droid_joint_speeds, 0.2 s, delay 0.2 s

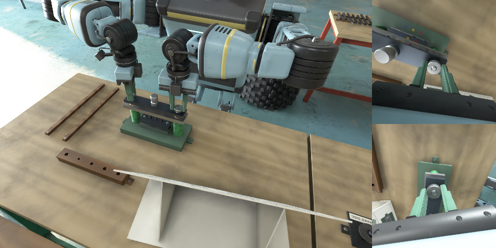R joints 131 48 -98 127 100 -86 149, 393 -183 155, 0 0 -100, -94 -34 0, 29. L joints 128 14 -94 109 101 -86 -77, 392 -7 156, -1 0 -100, -15 99 0, 29. Torso joints 407. Base. Camera 895 190 617, -67 -22 -71, -35 94 4

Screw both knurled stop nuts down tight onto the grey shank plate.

[0.00, 0.01, 0.00, 0.00, 0.00, 0.00, 0.05, 0.83, 0.00, -0.01, 0.00, 0.01, -0.01, 0.00, -0.04, 0.83, 0.000, 0.000, 0.000, 0.00]
